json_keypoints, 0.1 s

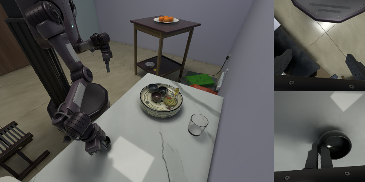R 249 -629 33, 25 2 -97, -6 100 0, 5. L 304 -44 123, 0 0 -100, 0 100 0, 110. Camera 343 -941 609, 15 75 -64, 98 -21 -1
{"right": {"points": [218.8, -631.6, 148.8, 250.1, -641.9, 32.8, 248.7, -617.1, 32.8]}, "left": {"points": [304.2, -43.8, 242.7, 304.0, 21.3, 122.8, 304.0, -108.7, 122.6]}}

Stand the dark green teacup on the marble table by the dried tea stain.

{"right": {"points": [219.4, -632.3, 148.7, 251.4, -654.9, 32.5, 248.4, -605.2, 32.7]}, "left": {"points": [304.1, -43.5, 242.6, 304.0, 21.5, 122.6, 304.1, -108.5, 122.6]}}
